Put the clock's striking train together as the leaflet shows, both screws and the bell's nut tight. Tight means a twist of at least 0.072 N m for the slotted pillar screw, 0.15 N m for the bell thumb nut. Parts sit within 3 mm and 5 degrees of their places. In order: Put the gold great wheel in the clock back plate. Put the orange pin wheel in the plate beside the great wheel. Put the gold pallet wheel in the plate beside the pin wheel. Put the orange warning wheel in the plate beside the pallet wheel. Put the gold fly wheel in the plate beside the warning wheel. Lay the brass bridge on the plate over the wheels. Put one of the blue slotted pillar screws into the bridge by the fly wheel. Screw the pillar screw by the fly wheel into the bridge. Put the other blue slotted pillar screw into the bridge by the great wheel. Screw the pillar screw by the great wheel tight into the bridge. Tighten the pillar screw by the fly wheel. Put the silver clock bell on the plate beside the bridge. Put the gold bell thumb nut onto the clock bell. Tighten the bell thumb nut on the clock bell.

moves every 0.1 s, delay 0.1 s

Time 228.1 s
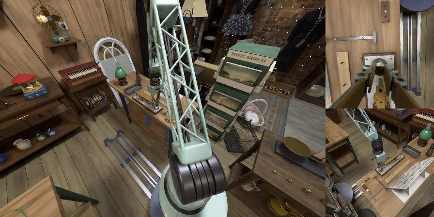C544 R484683449500600501419501441023e497494395

R499500500500499501510
R499500500500499501509
R500500500500500500500
hold
R500500500500499500500
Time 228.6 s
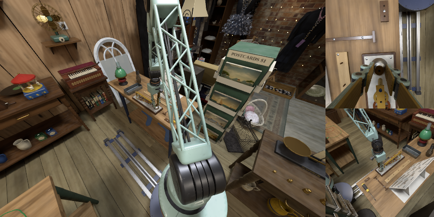C544 R484682449500600501419500441033e497494395

R500500500500488500500
R500500501500472500500
R501500501500462500500
R501500501500460500500
R500500502500460500500
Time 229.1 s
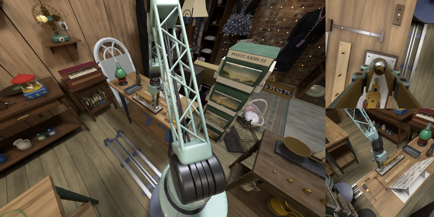C544 R484683449500600500444500417032e497494395

R500500502500460500500
R500500501500460500500
R500500501500460500500
R499500501500460500500
R499500501500460500500
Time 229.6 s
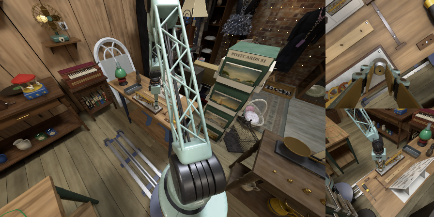C544 R484682450499600500516500401032e498494396

R500500500500459500500
R500500500501459500500
R499500501501459500500
R499499501500458500500
R499500501500458500500
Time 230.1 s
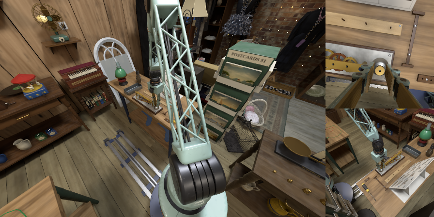C544 R484682451499600501580501440032e497494396

R499500500500459500500
R499500499500459500500
R499500499500458499500
R499500499501459500500
R499500499500460500500
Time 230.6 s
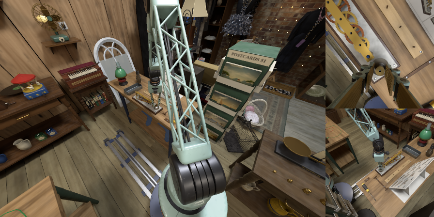C544 R483682450500600500599500515032e497494396

R500500500500460500500
R499500500500460500500
R500500499500460500500
R500500499500460500500
R500500500500460500500
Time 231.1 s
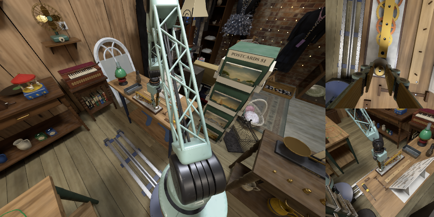C544 R483682450499600500562500579032e497494395

R501500500501460500500
R501500500501460500500
R500500499500460500500
R500500500500460500500
R500500500500460500500
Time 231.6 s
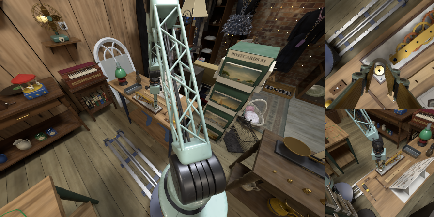C544 R483682450499600500491500600032e497494395

R501500500500460500500
R500500500500460500500
R500500500500460500500
R500500500501460500500
R500500500501460500500
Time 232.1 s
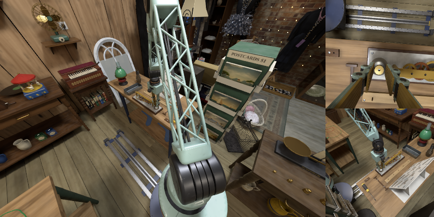C544 R483682450499600500425500566032e497494395

R500500500500460500500
R500500500500471500500
R501500500500487500500
hold
hold
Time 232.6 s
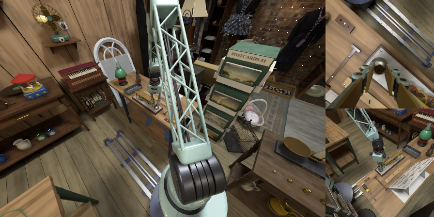C544 R483682450499600500401499515032e497494395

hold
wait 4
R500500500500500500468
hold
hold
R500500500
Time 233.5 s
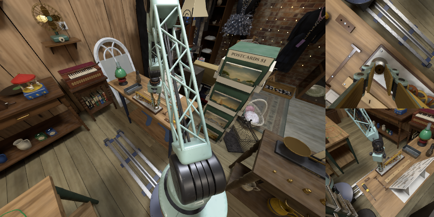C544 R484682450499600500401499516024e497494395

R500500500500504500500
R500500500500518500500
R500500500500533500500
R500500500500539500500
R499500500500540500500
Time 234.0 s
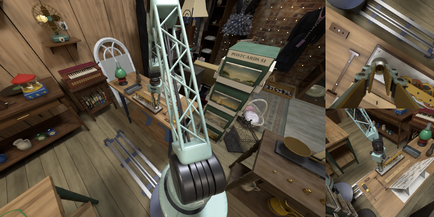C544 R484682450500600500409499541023e497494395

R499500500500540500500
R500500500500540500500
R500500500500540500500
R500500500500540500500
R499500500500540501500
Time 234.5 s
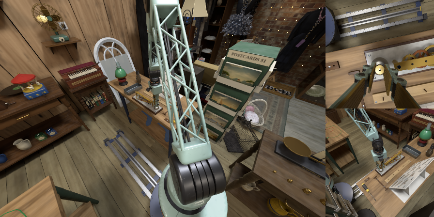C544 R484682450500600501461500592023e497494395

R499500500500540501500
R500500500500540501500
R500500500499540500500
R500500500499540500500
R499500500500540501500
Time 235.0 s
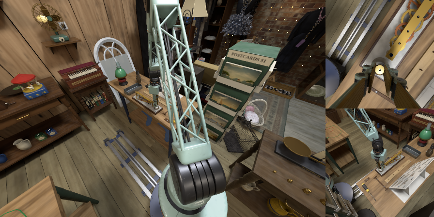C544 R484682450500600500535500594023e497494395

R500500500500540501500
R500500500500540500500
R500500500499540500500
R499500500500540500500
R500500500500540501500
